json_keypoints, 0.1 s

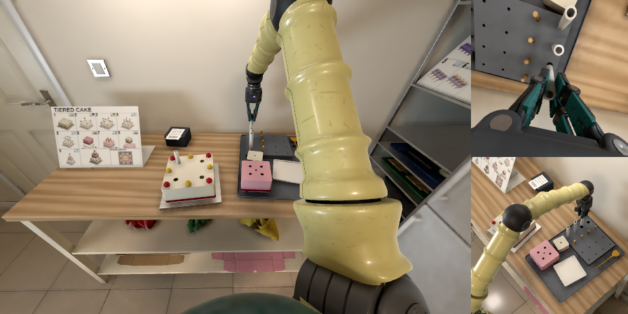R 779 -668 185, 0 0 -100, 66 75 0, 12. Base. Head -37 38. Camera 119 -53 616, 62 -48 -62, -61 -80 0
{"arm": {"points": [778.5, -667.8, 304.8, 768.2, -679.9, 184.8, 789.4, -655.5, 184.9]}, "base": [0.0, 0.0, 0.000], "head": [-0.651, 0.668]}

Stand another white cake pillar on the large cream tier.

{"arm": {"points": [778.1, -664.4, 324.7, 771.7, -671.7, 204.7, 784.8, -656.6, 204.8]}, "head": [-0.649, 0.668]}
